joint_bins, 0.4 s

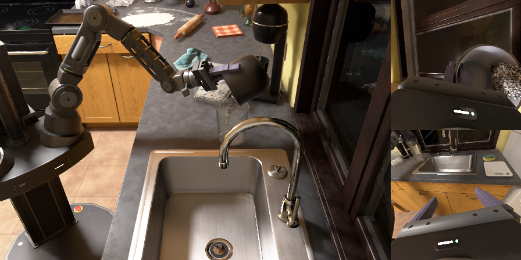R joints 67 7 33 107 46 70 56, 494 -289 1077, 46 76 -46, 88 -47 10, 110. L joints 75 11 35 115 -25 -64 64, 565 597 1216, 84 42 34, 11 48 -87, 12. Torso joints 540. Camera 1251 -193 1758, -60 52 -60, 67 74 -4

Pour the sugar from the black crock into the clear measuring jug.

128 128 128 128 128 128 128 255 128 134 126 131 119 108 117 0 128
